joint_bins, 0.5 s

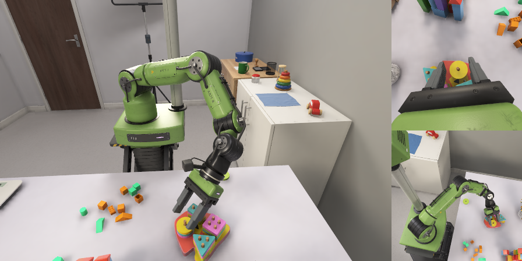R joints -58 69 -22 81 28 38 -93, 467 187 76, 40 -57 -72, -82 -58 0, 55. Torso joints 201. Camera 831 215 559, -86 2 -51, 4 100 -3

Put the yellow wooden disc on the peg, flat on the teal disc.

114 103 120 132 133 150 117 189 128
